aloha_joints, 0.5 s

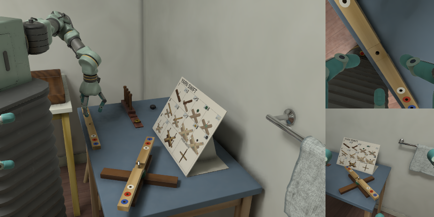R joints 14 29 27 134 -105 95 -119, 390 -199 1169, 43 90 -7, 82 -42 -39, 142, tips 0 -82 147, 71 41 147, -71 41 147. L joints 88 125 -127 143 -145 86 44, 69 456 874, -9 1 -100, 70 71 -6, 66, tips 0 41 147, 36 -21 146, -35 -21 146. Torso joints 419. Base. Camera 929 -554 1477, -40 82 -42, 89 45 2
[1.534, 2.175, -2.208, 2.493, -2.529, 1.497, 0.774, 0.46, 0.000, 0.041, 0.147, 0.036, -0.021, 0.146, -0.035, -0.021, 0.146, 0.241, 0.514, 0.467, 2.330, -1.834, 1.664, -2.071, 1.00, 0.000, -0.082, 0.147, 0.071, 0.041, 0.147, -0.071, 0.041, 0.147, 0.419, 0.000, 0.000, 0.000]

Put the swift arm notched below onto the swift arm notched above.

[1.577, 2.329, -2.343, 2.464, -2.593, 1.315, 0.733, 0.47, 0.000, 0.041, 0.146, 0.036, -0.021, 0.146, -0.035, -0.021, 0.146, 0.241, 0.514, 0.466, 2.329, -1.835, 1.664, -2.071, 1.00, 0.000, -0.082, 0.147, 0.071, 0.041, 0.147, -0.071, 0.041, 0.147, 0.419, 0.000, 0.000, 0.000]
